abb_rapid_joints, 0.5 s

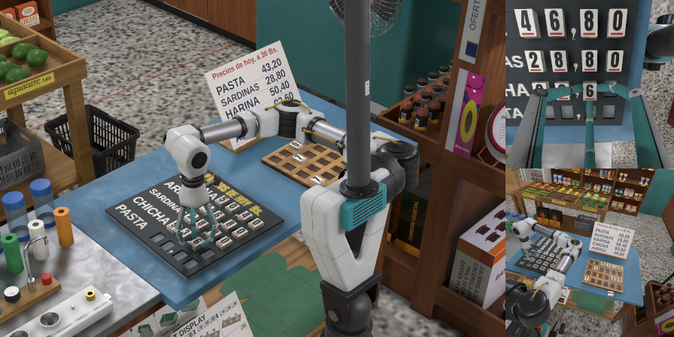R joints 91 6 -83 91 -96 97 115, 445 146 31, 0 0 -100, -86 50 0, 29, tips 0 -21 200, 19 10 200, -18 10 200. Torso joints 255. Base. Camera -830 1106 1383, 60 -56 -57, -67 -74 1
MoveAbsJ [91.2,5.8,-82.8,91.0,-95.9,96.5,114.8], vmax, fine, tool0;
g_MoveTo 28.7;
Set_thumb [0.0,-20.7,199.9];
Set_index [18.6,10.5,199.9];
Set_middle [-17.5,10.0,199.9];
Set_torso [254.7];
Set_base [0.0,0.0,0.0];

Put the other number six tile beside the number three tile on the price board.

MoveAbsJ [91.0,5.9,-83.0,91.0,-96.1,96.3,114.7], vmax, fine, tool0;
g_MoveTo 35.7;
Set_thumb [0.0,-24.6,200.2];
Set_index [22.1,12.4,200.3];
Set_middle [-21.0,12.1,200.3];
Set_base [0.0,-0.1,0.0];
